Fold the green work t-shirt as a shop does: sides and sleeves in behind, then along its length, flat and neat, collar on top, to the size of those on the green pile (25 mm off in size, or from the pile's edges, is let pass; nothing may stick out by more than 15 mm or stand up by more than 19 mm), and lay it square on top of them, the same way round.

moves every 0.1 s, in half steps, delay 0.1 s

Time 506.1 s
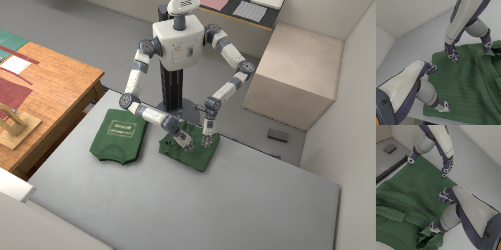C557 R506805416485597516590521461070t515504624i521589625m504589625r487590621l472591608e427773463 L537803424489599505505496600096t515512623i521394624m504393625r487393621l472397603e596749511

R521508519500502500500 L515510470496522500500
R519506517500502502500 L513512472498522500500
R517506518500502502500 L511512474498520500500
R517506518 L511514476498518498500
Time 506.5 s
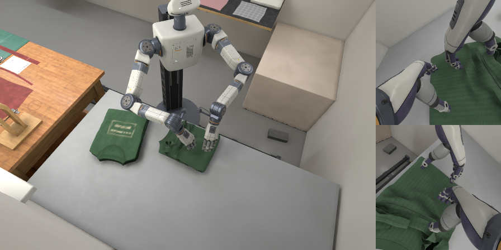C557 R510806420484597516589522460070t515504624i521589625m504589625r487590621l472591608e429774463 L540805418490599505520497598096t515512623i521394624m504393625r487393621l472397603e594752510

R517506518500502500500 L509514476498518498500
R514506516 L507516478498518500500
R514506514500502502500 L507518482496518500500
R512506514 L506518486496516500500
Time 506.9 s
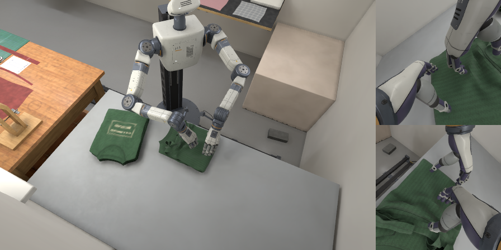C557 R513807423483597517589522459070t515504624i521589625m504589625r487590621l472591608e430775463 L542809414491599504533499594096t515512623i521394624m504393625r487393621l472397603e590754508

R512504514 L504520490498514500500
R510504512500502500500 L502520492498512498500
R510504510 L500518494498512498500
R506502506 L500510498
